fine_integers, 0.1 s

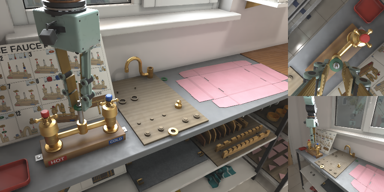R 618 524 950, 0 0 -100, 79 61 0, 31. Camera 109 617 1303, 71 -42 -56, -48 -87 5
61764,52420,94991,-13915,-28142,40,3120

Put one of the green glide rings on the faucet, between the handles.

61765,52419,92791,-13920,-28157,-13,2658
